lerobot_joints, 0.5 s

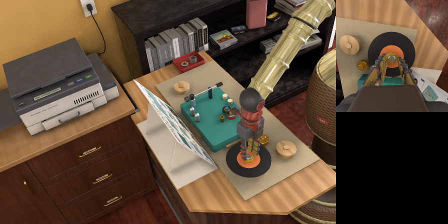R joints 0 24 29 81 0 46 -92, 661 -3 113, 1 0 -100, 100 3 1, 34. Torso joints 269. Camera 1277 581 1207, -33 -63 -71, -81 57 -13
{"j1.pos": 0.4, "j2.pos": 23.6, "j3.pos": 29.1, "j4.pos": 80.6, "j5.pos": 0.0, "j6.pos": 45.9, "j7.pos": -92.3, "grip.pos": 26, "t1.pos": 268.6}

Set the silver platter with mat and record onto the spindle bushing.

{"j1.pos": 0.4, "j2.pos": 24.3, "j3.pos": 29.6, "j4.pos": 80.5, "j5.pos": 0.0, "j6.pos": 44.7, "j7.pos": -92.3, "grip.pos": 26, "t1.pos": 268.6}
